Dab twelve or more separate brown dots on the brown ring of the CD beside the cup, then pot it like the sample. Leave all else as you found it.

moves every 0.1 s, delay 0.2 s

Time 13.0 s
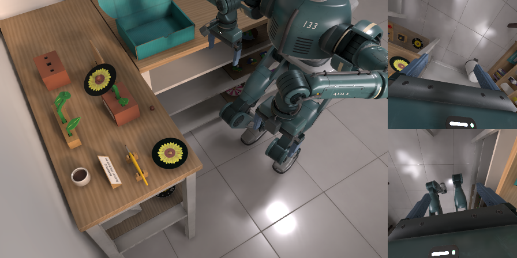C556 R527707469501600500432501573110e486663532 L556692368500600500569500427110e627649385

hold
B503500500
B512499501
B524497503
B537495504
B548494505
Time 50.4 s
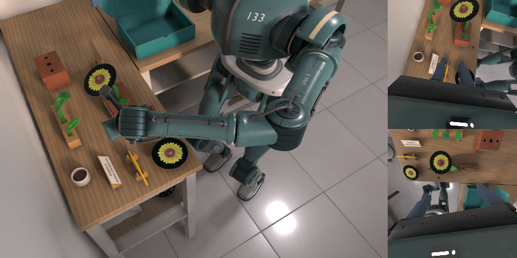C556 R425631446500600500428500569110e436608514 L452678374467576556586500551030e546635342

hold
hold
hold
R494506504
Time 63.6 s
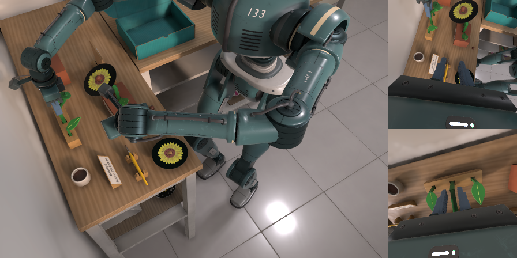C556 R387717413495600496449500586025e424654482 L452677374467576556586500551030e546634342

hold
R500500500500500499496
hold
R500500500500500500500
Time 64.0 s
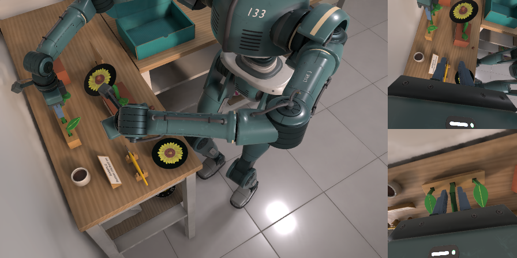C556 R387719413495600496449500586025e424655482 L452677374467576556586500551030e546634342

R500500500500500500496
hold
R500500500500500500496
hold
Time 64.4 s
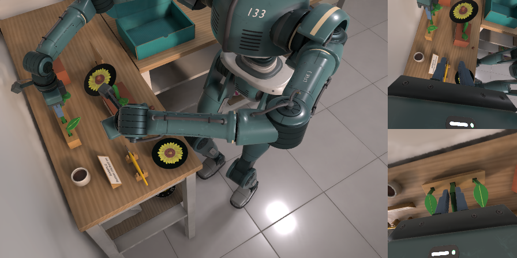C556 R387719413495600496449501586017e424655482 L452677374467576556586500551030e546634342

R500500500500500500497
hold
R500500500500500500497
hold
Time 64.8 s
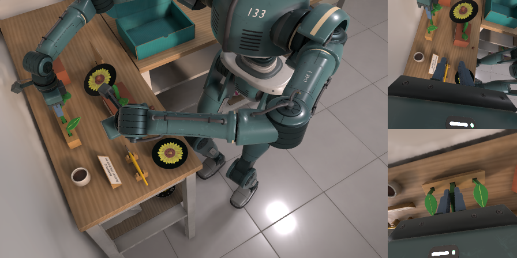C556 R387719413495600496449501586012e424655482 L452677374467576556586500551030e546634342

hold
hold
hold
R500488500
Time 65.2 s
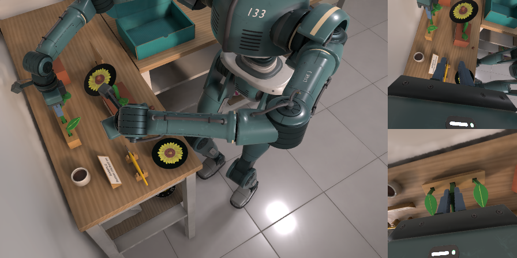C556 R387719413495600496449501586011e424655482 L452677374467576556586500551030e546634342

R500474500
R499455501
R499450505
R494450514
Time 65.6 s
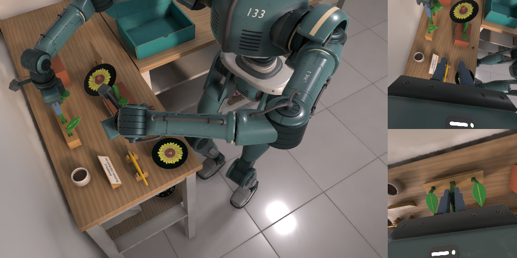C556 R387715413495600496449501586012e424653483 L452677374467576556586500551030e546634342

R489456526e498480519
R484467538e499484526
R481478546501500500500e501491530
R479491551e503495534
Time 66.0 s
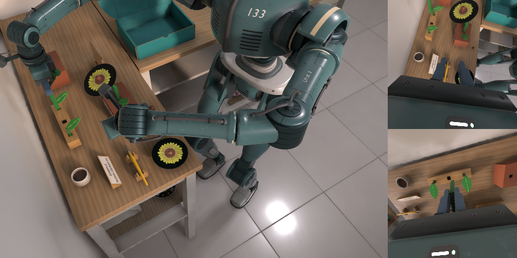C556 R385695419495600496449501586011e423646488 L452677374467576556586500551030e546634342

R479498552
R479503552
R479505553
R478508553501500500500
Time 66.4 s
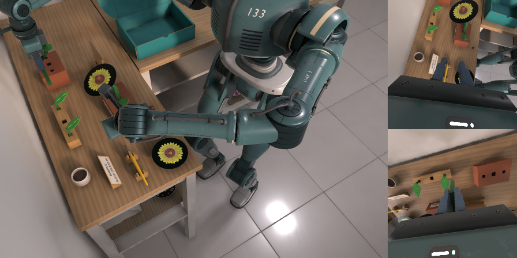C556 R376689439495600497449500586011e424643501 L452677374467576556586500551030e546634342

R479510551
R480513550
R482515545
R486517534
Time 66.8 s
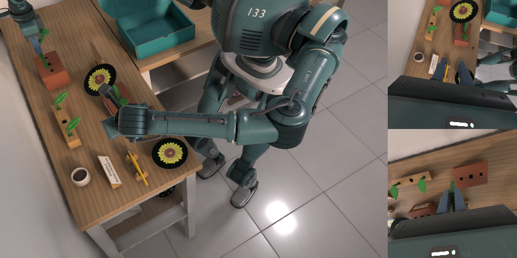C556 R367692461495600497449500586011e426644512 L452677374467576556586500551030e546634342

R491515520
R496509508
R499503503501500500500
hold
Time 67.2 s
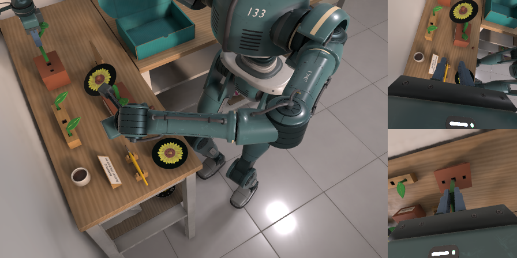C556 R361698475495600497449500586011e428645517 L452677374467576556586500551030e546634342

hold
R500505498499500499500
R500510497
R500512498
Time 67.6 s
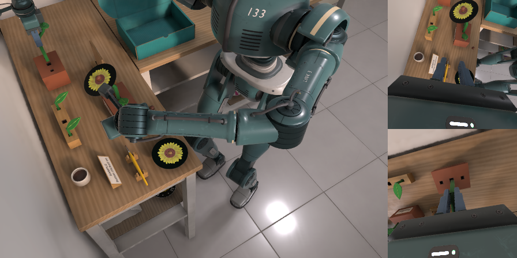C556 R361699476495600498449499586011e428646517 L452677374467576556586500551030e546634342

R500511499
R500514499
R500518499
R500519500
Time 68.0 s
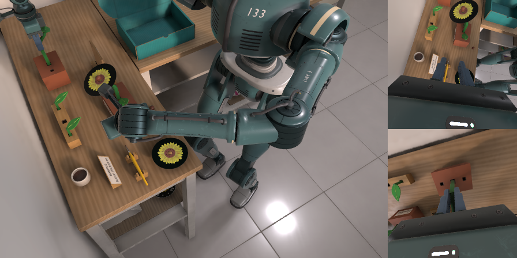C556 R361704476496600497449501586011e428647516 L452677374467576556586500551030e546634342

R500517500
R500510500
hold
hold
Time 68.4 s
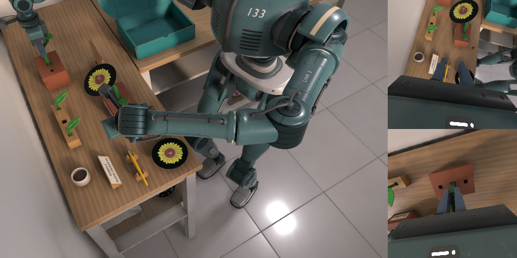C556 R361711475496600497449500586011e428649515 L452677374467576556586500551030e546634342

R500500500500500499519
hold
hold
R500500500
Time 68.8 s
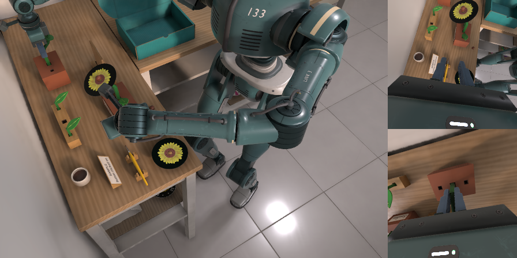C556 R361712475496600497449501586016e428650515 L452677374467576556586500551030e546634342

hold
hold
R500488500
R500477497500500500518e500491501
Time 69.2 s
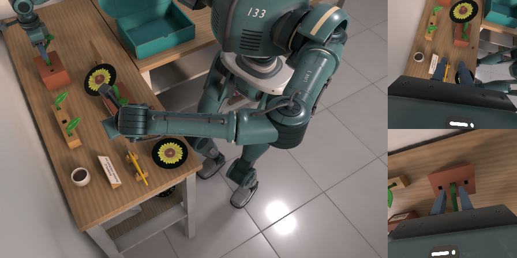C556 R361712475497600497449501586030e427650514 L452677374467576556586500551030e546634342

R497473482e494490487
R495479464501500499500e489492468
R494490450502500498500e488497453
R496498445502500498500
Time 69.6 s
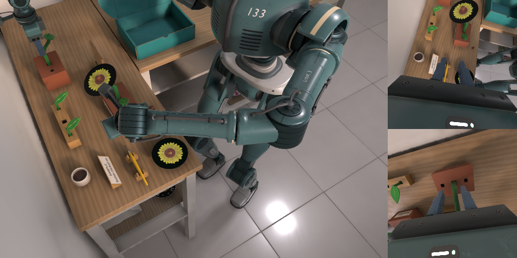C556 R360704473497600497449501586044e427647513 L452677374467576556586500551030e546634342

R505504446501500498500
R517505449501500498500
R530505456502500497500
R540506463
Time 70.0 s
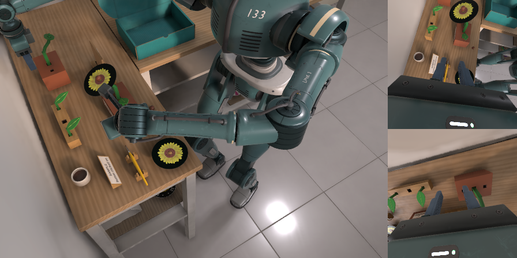C556 R360702451500600499449501586048e423647493 L452677374467576556586500551030e546634342

R544509470501500498500
R544513475501500498500
R531516483
R517517491500500499500e501505501
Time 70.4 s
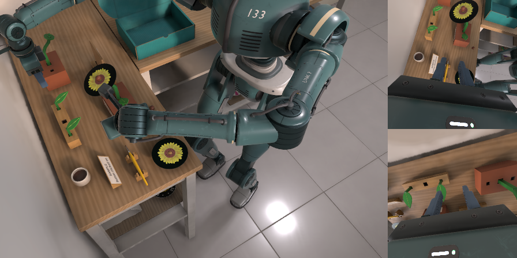C556 R375705435503600502449500586048e423649491 L452677374467576556586500551030e546634342

R507512497e500500500
Re500499500
hold
hold
